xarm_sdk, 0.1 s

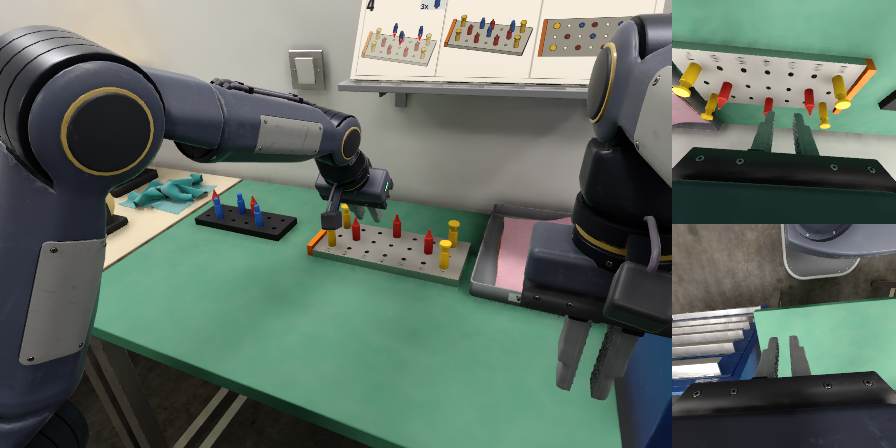R 285 -254 172, 0 0 -100, 0 100 0, 13. L 605 56 100, 58 -1 -82, 1 100 0, 22. Base. Camera 4 -190 451, 77 40 -49, 43 -90 -7
right.set_servo_cartesian([284.8, -254.3, 172.0, 179.8, 0.0, 179.8])
right.set_gripper_position(102)
left.set_servo_cartesian([605.4, 56.2, 100.2, -179.9, 35.3, 179.7])
left.set_gripper_position(174)
base.move(0.0, 0.0, 0.0)

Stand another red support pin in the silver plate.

right.set_servo_cartesian([284.9, -254.2, 172.0, 179.8, 0.0, 179.8])
left.set_servo_cartesian([606.5, 100.7, 100.6, -180.0, 35.2, 179.7])
left.set_gripper_position(190)
base.move(0.0, -0.2, 0.0)
